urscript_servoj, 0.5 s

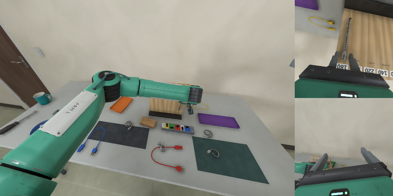R joints 30 57 34 139 -114 84 16, 449 -420 551, 99 14 -7, 15 -98 14, 110. L joints 94 -6 -102 78 -140 74 -88, 704 -186 234, 81 -7 -58, 9 100 0, 34. Torso joints 693. Base. Head 5 39. Camera 140 4 645, 77 7 -63, 9 -100 0
servoj([0.5283, 0.9913, 0.5980, 2.4303, -1.9880, 1.4707, 0.2836]) # right
rq_move(0) # right
servoj([1.6368, -0.1013, -1.7756, 1.3603, -2.4456, 1.2833, -1.5355]) # left
rq_move(177) # left
set_torso([0.693])
set_base([0.000, 0.000, 0.0000])
set_head([0.0873, 0.6806])

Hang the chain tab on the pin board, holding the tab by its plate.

servoj([0.5305, 0.9935, 0.5968, 2.4295, -1.9870, 1.4707, 0.2849]) # right
servoj([1.6496, -0.0755, -1.7631, 1.5172, -2.4571, 1.3908, -1.4608]) # left
set_base([0.000, 0.000, -0.0001])
